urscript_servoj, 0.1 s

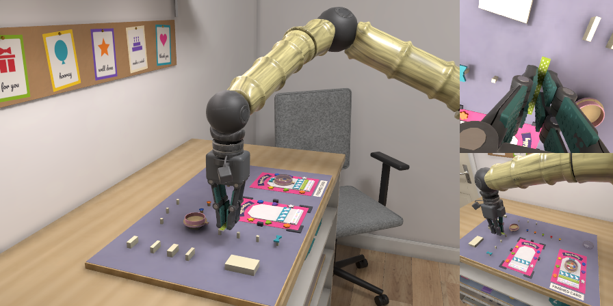R joints 117 6 67 91 117 71 -13, 691 199 77, 1 0 -100, 100 -2 1, 10. Torso joints 540. Camera 395 978 498, 33 -89 -31, -94 -35 -1
servoj([2.0353, 0.0973, 1.1622, 1.5934, 2.0470, 1.2337, -0.2317])
rq_move(233)
set_torso([0.540])

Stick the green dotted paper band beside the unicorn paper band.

servoj([2.0661, 0.1847, 1.1499, 1.7285, 2.0335, 1.2127, -0.1965])
rq_move(235)
